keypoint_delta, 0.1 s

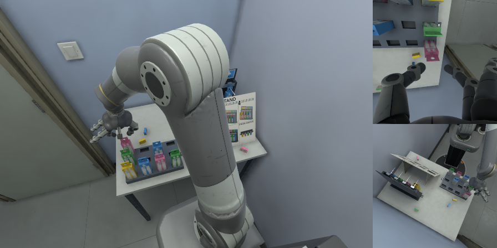R -309 605 470, -22 96 15, -94 -17 -28, 45, tips 0 -35 176, 30 122 159, 0 33 178, -30 122 159. Base. Head -23 49. Camera 819, 0 75 66, 100 0 0

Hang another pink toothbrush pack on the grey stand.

R501520499503500502495498499t500501500i500503497m500500500r500504496 E501500
